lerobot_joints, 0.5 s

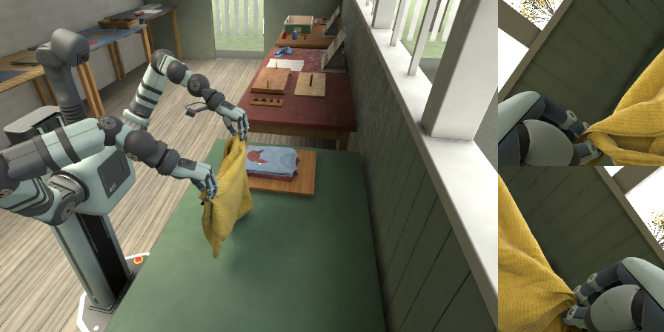R joints 159 36 53 106 54 -10 -28, 525 -161 1111, 25 5 -97, 95 18 26, 1, tips 12 34 105, 17 48 106, 3 46 107, -10 38 103. L joints 154 26 60 97 57 -10 -25, 542 100 1127, 25 -4 -97, -95 18 -26, 0, tips 14 -32 105, 18 -45 106, 3 -42 106, -10 -39 102. Torso joints 606. Base. Camera 765 -716 1610, -19 80 -58, 98 22 -2
{"right_j1.pos": 159.2, "right_j2.pos": 36.1, "right_j3.pos": 53.5, "right_j4.pos": 106.3, "right_j5.pos": 53.6, "right_j6.pos": -9.9, "right_j7.pos": -28.2, "right_grip.pos": 1, "right_thumb_x.pos": 11.8, "right_thumb_y.pos": 34.0, "right_thumb_z.pos": 105.4, "right_index_x.pos": 17.0, "right_index_y.pos": 48.3, "right_index_z.pos": 105.6, "right_middle_x.pos": 3.1, "right_middle_y.pos": 46.3, "right_middle_z.pos": 107.2, "right_ring_x.pos": -10.5, "right_ring_y.pos": 38.1, "right_ring_z.pos": 102.8, "left_j1.pos": 153.9, "left_j2.pos": 25.6, "left_j3.pos": 60.4, "left_j4.pos": 97.4, "left_j5.pos": 57.2, "left_j6.pos": -10.5, "left_j7.pos": -25.0, "left_grip.pos": 0, "left_thumb_x.pos": 14.4, "left_thumb_y.pos": -32.3, "left_thumb_z.pos": 104.7, "left_index_x.pos": 18.0, "left_index_y.pos": -45.2, "left_index_z.pos": 106.3, "left_middle_x.pos": 2.7, "left_middle_y.pos": -41.7, "left_middle_z.pos": 106.2, "left_ring_x.pos": -10.4, "left_ring_y.pos": -38.5, "left_ring_z.pos": 102.5, "t1.pos": 606.4, "forward.pos": 0.0, "left.pos": 0.0, "turn_left.pos": 0.0}

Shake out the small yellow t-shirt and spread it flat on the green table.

{"right_j1.pos": 160.1, "right_j2.pos": 37.2, "right_j3.pos": 52.9, "right_j4.pos": 106.3, "right_j5.pos": 53.8, "right_j6.pos": -9.9, "right_j7.pos": -29.3, "right_grip.pos": 0, "right_thumb_x.pos": 18.4, "right_thumb_y.pos": 74.0, "right_thumb_z.pos": 81.0, "right_index_x.pos": 16.4, "right_index_y.pos": 25.5, "right_index_z.pos": 93.9, "right_middle_x.pos": 4.4, "right_middle_y.pos": 29.7, "right_middle_z.pos": 97.9, "right_ring_x.pos": -10.4, "right_ring_y.pos": 37.7, "right_ring_z.pos": 102.6, "left_j1.pos": 154.8, "left_j2.pos": 25.1, "left_j3.pos": 60.9, "left_j4.pos": 97.7, "left_j5.pos": 57.7, "left_j6.pos": -10.8, "left_j7.pos": -24.3, "left_grip.pos": 0, "left_thumb_x.pos": 17.8, "left_thumb_y.pos": -69.4, "left_thumb_z.pos": 82.3, "left_index_x.pos": 15.4, "left_index_y.pos": -20.8, "left_index_z.pos": 93.1, "left_middle_x.pos": 4.8, "left_middle_y.pos": -28.9, "left_middle_z.pos": 98.7, "left_ring_x.pos": -10.4, "left_ring_y.pos": -38.7, "left_ring_z.pos": 102.4, "t1.pos": 606.4, "forward.pos": 0.0, "left.pos": 0.0, "turn_left.pos": 0.0}
